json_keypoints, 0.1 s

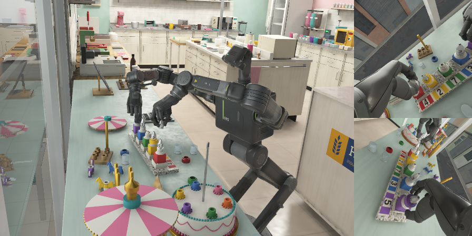R 495 -283 113, 0 0 -100, 48 88 0, 48, tips 15 15 124, 24 78 125, 6 78 125, -10 40 66, -21 39 60. L 531 -3 190, 0 0 -100, -94 33 0, 14, tips 15 -32 124, 23 -59 125, 7 -62 125, -10 -43 56, -22 -42 50. Base. Camera 1279 1146 724, -55 -76 -35, -82 57 5
{"right": {"points": [494.9, -283.5, 233.4, 478.3, -313.1, 113.3, 510.7, -253.2, 113.4], "thumb": [14.5, 15.0, 124.0], "index": [23.9, 77.9, 125.0], "middle": [6.1, 78.2, 125.2], "ring": [-10.0, 40.2, 66.0], "little": [-21.5, 38.8, 59.9]}, "left": {"points": [531.2, -3.5, 310.0, 515.3, 2.5, 190.1, 546.9, -8.7, 190.0], "thumb": [15.1, -32.1, 123.8], "index": [23.0, -59.0, 125.2], "middle": [6.5, -62.2, 124.5], "ring": [-10.0, -43.0, 55.6], "little": [-21.8, -41.8, 50.5]}, "base": [0.0, 0.0, 0.000]}

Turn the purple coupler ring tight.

{"right": {"points": [494.8, -282.8, 232.9, 495.1, -316.8, 112.9, 493.2, -248.3, 113.0], "thumb": [14.7, 14.2, 123.9], "index": [23.9, 78.0, 125.0], "ring": [-10.0, 40.2, 65.4], "little": [-21.6, 38.8, 59.5]}, "left": {"points": [531.2, -3.3, 310.0, 521.7, 0.4, 190.0, 540.5, -6.3, 190.0], "thumb": [16.3, -44.4, 119.9], "index": [22.1, -51.3, 122.1], "middle": [6.2, -56.2, 122.5], "ring": [-10.3, -42.4, 55.8], "little": [-21.3, -41.3, 50.7]}, "base": [0.1, -0.2, 0.001]}
